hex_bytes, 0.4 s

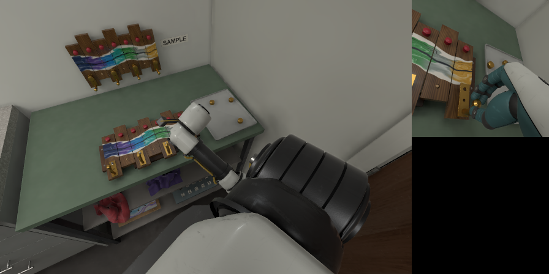R -54 573 443, 0 100 0, -9 0 100, 8, tips 15 33 125, 24 56 125, 7 56 125, -10 43 56, -22 42 51. Base. Head -48 54. Camera 685, 0 81 59, 100 0 0

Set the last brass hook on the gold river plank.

8027F383E7CC7FD839FFF800800800800800800800800800800800800800800800800800800800800
